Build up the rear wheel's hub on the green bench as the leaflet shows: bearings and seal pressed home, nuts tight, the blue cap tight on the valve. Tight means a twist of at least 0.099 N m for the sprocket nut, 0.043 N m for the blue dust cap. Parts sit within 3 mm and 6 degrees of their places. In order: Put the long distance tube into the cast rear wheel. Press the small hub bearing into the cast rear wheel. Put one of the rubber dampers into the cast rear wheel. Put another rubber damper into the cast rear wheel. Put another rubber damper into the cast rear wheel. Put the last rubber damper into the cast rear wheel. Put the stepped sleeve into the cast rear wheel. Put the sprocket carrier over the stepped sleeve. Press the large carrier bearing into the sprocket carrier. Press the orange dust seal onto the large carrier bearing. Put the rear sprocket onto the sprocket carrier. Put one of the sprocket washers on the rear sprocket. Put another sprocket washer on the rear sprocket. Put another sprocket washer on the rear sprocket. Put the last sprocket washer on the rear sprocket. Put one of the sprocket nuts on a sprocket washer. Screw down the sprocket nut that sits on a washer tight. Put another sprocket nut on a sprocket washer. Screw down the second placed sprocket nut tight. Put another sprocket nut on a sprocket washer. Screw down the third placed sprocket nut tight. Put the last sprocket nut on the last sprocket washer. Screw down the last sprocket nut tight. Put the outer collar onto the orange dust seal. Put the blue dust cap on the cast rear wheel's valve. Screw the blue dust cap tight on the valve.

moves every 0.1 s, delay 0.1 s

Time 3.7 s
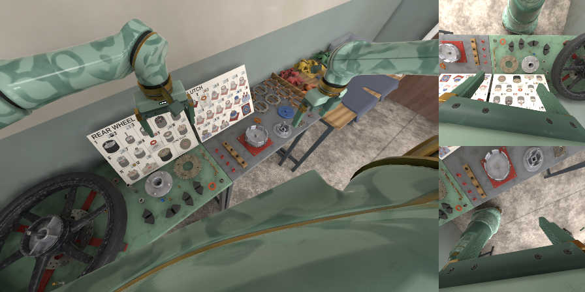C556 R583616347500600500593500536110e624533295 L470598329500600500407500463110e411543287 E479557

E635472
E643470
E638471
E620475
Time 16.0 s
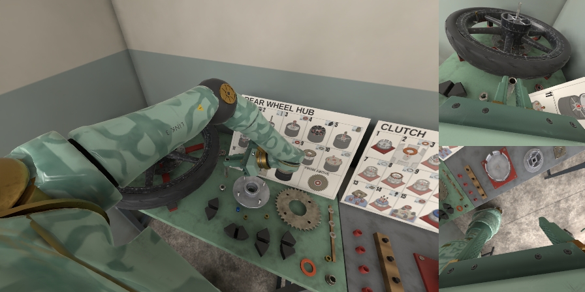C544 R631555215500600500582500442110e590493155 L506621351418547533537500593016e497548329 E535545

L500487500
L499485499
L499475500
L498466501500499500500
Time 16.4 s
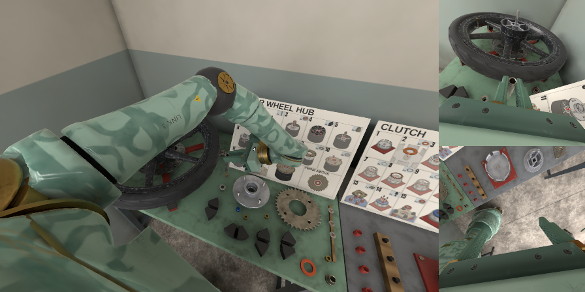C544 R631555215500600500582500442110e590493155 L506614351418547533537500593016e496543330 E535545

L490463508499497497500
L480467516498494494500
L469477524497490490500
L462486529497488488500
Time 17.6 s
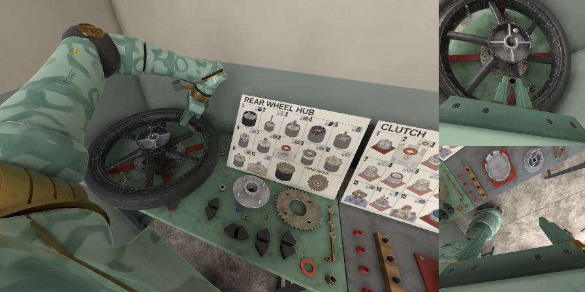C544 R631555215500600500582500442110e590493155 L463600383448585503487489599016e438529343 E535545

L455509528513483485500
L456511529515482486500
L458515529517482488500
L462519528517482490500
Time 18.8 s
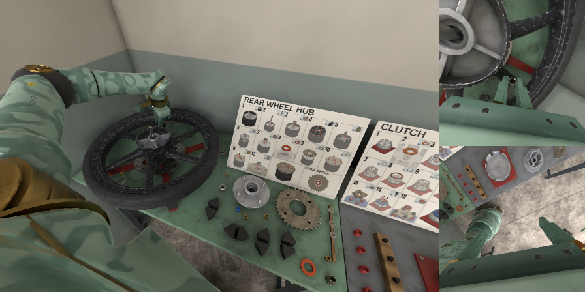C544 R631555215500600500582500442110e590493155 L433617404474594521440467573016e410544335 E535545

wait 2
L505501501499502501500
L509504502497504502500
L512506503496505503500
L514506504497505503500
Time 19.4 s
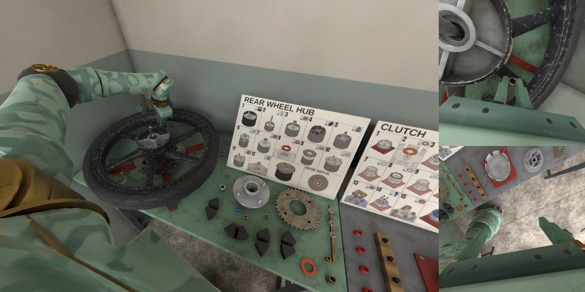C544 R631555215500600500582500442110e590493155 L435618405473594519443468576016e412544336 E535545

L514506504497505504500
L514506503496505504500
L514506503496506504500
L514506503497506504500
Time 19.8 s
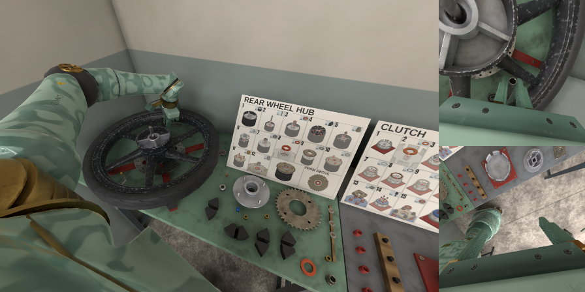C544 R631555215500600500582500442110e590493155 L441621406469594516451470581016e421545340 E535545

L514506504497505503500
L514506504497505503500
L514506504497505504500
L513506503497505504500
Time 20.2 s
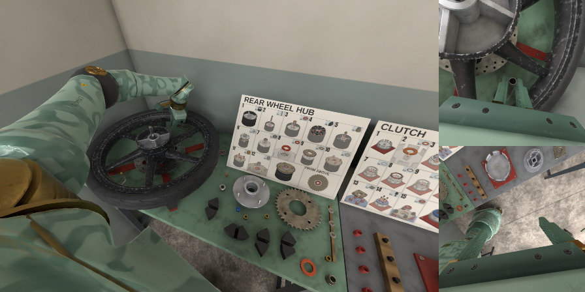C544 R631555215500600500582500442110e590493155 L447625408465593514459472587016e430548343 E535545

L509505502498504503500
L505504501
L502504501
L500504500
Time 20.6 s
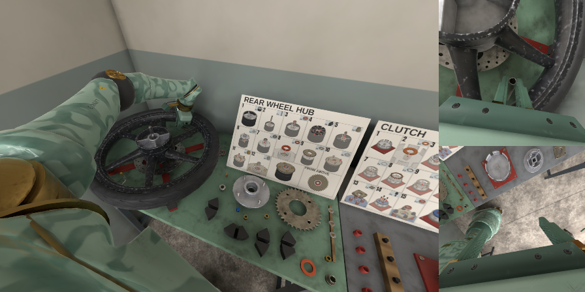C544 R631555215500600500582500442110e590493155 L451627409462592513465473590016e438550344 E535545

L499504499500501501500
L498503499
L497500498498500502500
L494498497497499504500
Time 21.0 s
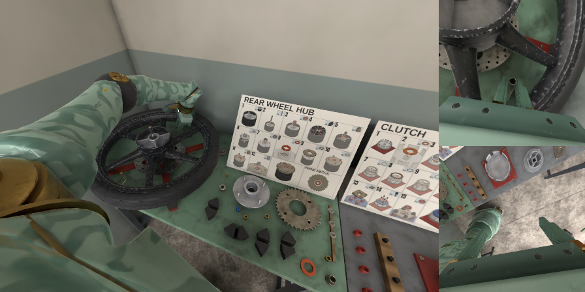C544 R631555215500600500582500442110e590493155 L452629409461591513466473590016e438551344 E535545

L492496495496500506500
L490495494495500507500
L489495493494500508500
L489495493494500508500
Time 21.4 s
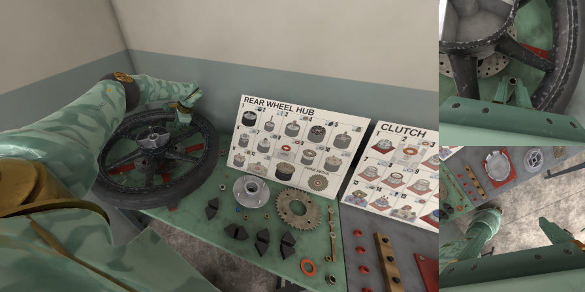C544 R631555215500600500582500442110e590493155 L448628407454589507468476592016e441551345 E535545

L491495494495500507500
L493497495496499505500
L496498497498499503500
hold
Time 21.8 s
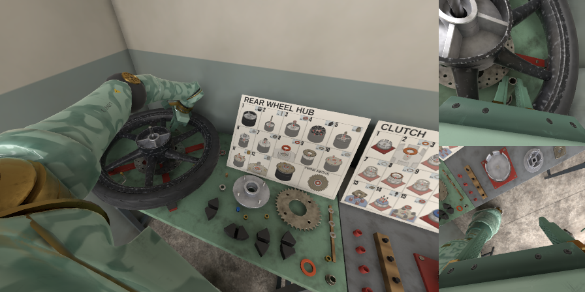C544 R631555215500600500582500442110e590493155 L444626405446584500470480593016e444551345 E535545

hold
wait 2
L499497501500500501500
L498495503
L497496508501500499500
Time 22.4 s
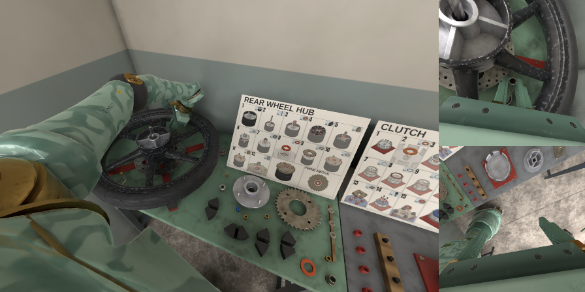C544 R631555215500600500582500442110e590493155 L444626405444583500470480593016e445552345 E535545

L497499512503500496500
L496500514504500495500
L496500515504500495500
L496501515504501495500
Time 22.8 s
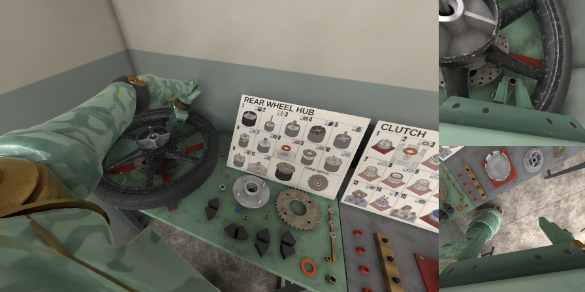C544 R631555215500600500582500442110e590493155 L442625409448585502469478592016e446553345 E535545

L496501515504501496500
L497501512504500496500
L498500509
L499499505501500499500
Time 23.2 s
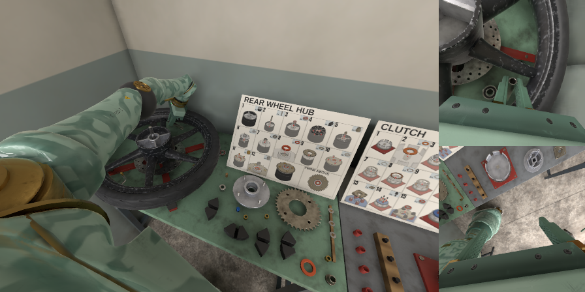C544 R631555215500600500582500442110e590493155 L441626416454588507467476591016e449556344 E535545

hold
hold
hold
hold
hold
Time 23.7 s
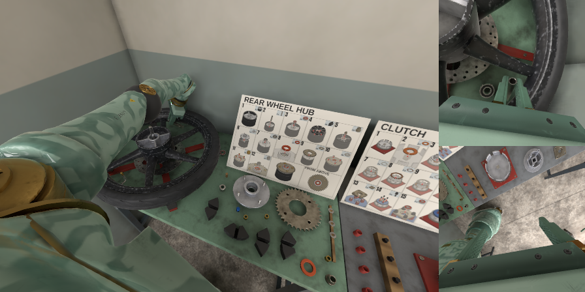C544 R631555215500600500582500442110e590493155 L441626417455589508467475591016e452558344 E535545

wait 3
L496495498
L493490495
L491488492500500499500
L490486491
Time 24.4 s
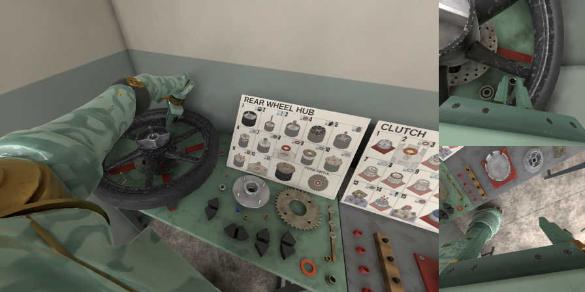C544 R631555215500600500582500442110e590493155 L439623416454589508467475591016e446554345 E535545

L490485491
L491484492
L494478494500501500500
L497470497499502500500
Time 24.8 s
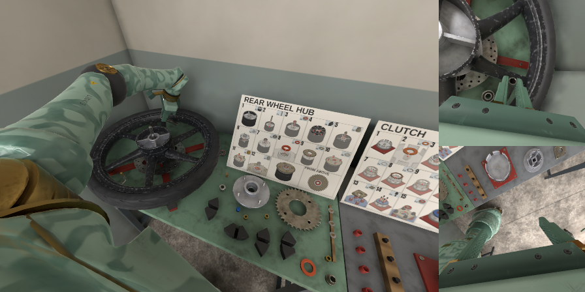C544 R631555215500600500582500442110e590493155 L435616412455589509468475591016e434546344 E535545

L500460497499503499500
L503451497499504499500
L504447497499508499500
L506446496499512499500
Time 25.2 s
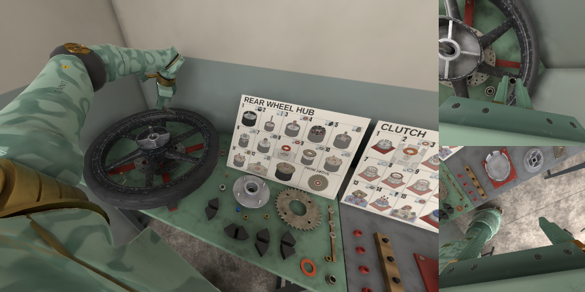C544 R631555215500600500582500442110e590493155 L435598411457590511473476593016e428536342 E535545

L510447494498517498500
L513450493497522498500
L517458492497526498500
L521468492497529497500
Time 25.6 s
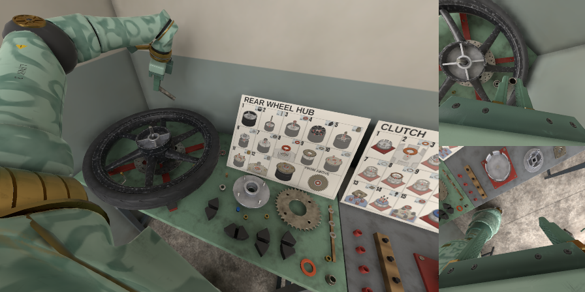C544 R631555215500600500582500442110e590493155 L440575409464591520501479598016e420525338 E535545

L523480492496529497500
L525490493495529498500
L530496492495532499500
L537499489495536499500
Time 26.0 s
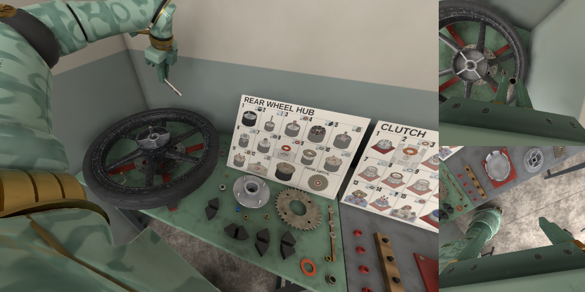C544 R631555215500600500582500442110e590493155 L451568405478594527543484589016e416522335 E535545

L543500486494539499500
L546501484493540500500
L548501483494539501500
L550502480495538502500
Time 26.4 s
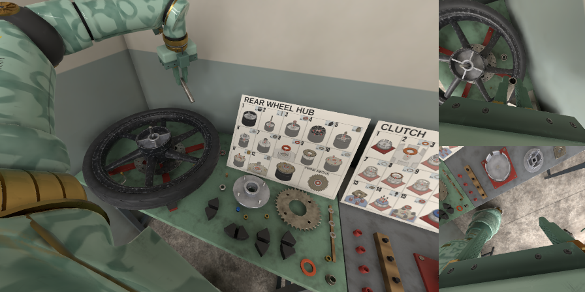C544 R631555215500600500582500442110e590493155 L469568399494596527586491550016e418521335 E535545

L549501478496536503500
L546501477496532503500
L538501480497526503500
L529501484498520502500
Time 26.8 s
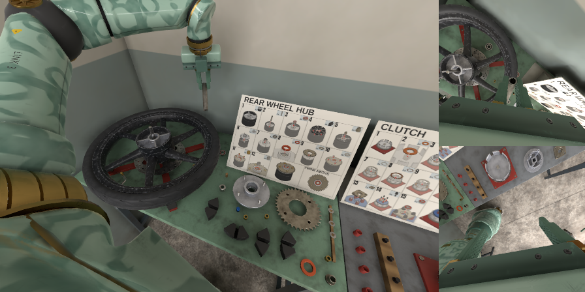C544 R631555215500600500582500442110e590493155 L490569389502598522600498501016e427519338 E535545

L519500488499514501500
L510500493499508501500
L504500497
hold
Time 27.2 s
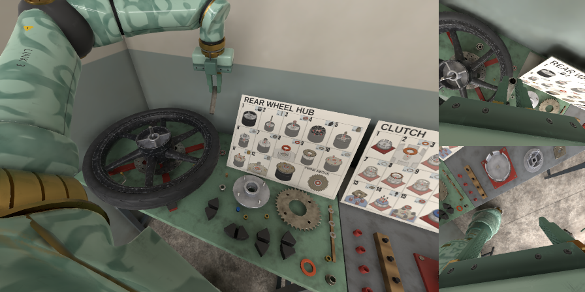C544 R631555215500600500582500442110e590493155 L497569385503598520598500483016e432518339 E535545

L500499499500500500500
hold
hold
hold
L497504500500499500500
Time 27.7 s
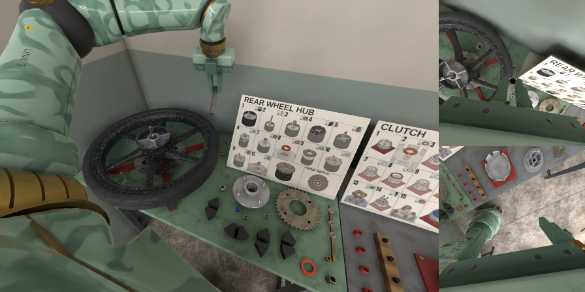C544 R631555215500600500582500442110e590493155 L497569385503598520598500483016e432518339 E535545

L494509499501498501500
L493513499501497502500
L492515499501496502500
L491515499502495502500
